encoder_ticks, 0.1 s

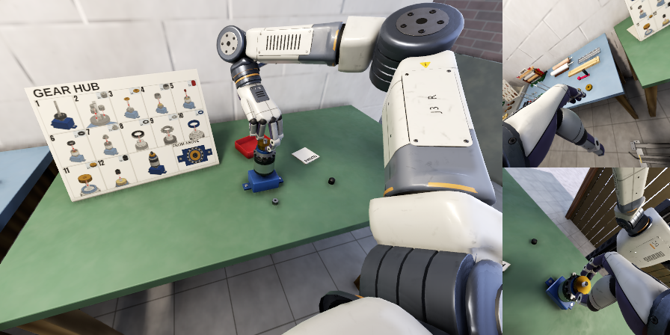R joints 130 46 -130 85 138 -115 -145, 454 -333 1004, 0 0 -100, -100 7 0, 33, tips 15 22 125, 24 69 126, 6 70 125, -10 43 56, -22 42 51. L joints -49 82 95 110 93 -98 13, 375 500 1089, 0 0 -100, -100 0 0, 96, tips 15 12 123, 21 -106 124, 4 -106 125, -13 -107 122, -28 -104 102. Torso joints 573. Base. Head -36 41. Camera 118 -49 1293, 62 -44 -65, -58 -81 0
3525,2570,567,3011,3617,736,403,33,15,22,125,24,69,126,6,70,125,-10,43,56,-22,42,51,1485,2985,3131,3301,3102,929,2192,96,15,12,123,21,-106,124,4,-106,125,-13,-107,122,-28,-104,102,573,0,0,2048,1644,2512

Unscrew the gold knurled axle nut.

3555,2535,523,3035,3577,733,259,36,15,20,125,24,72,126,6,73,125,-10,42,56,-21,41,52,1486,2986,3132,3303,3102,928,2194,96,15,12,123,21,-106,124,4,-106,125,-13,-107,122,-28,-104,102,573,0,0,2048,1644,2512
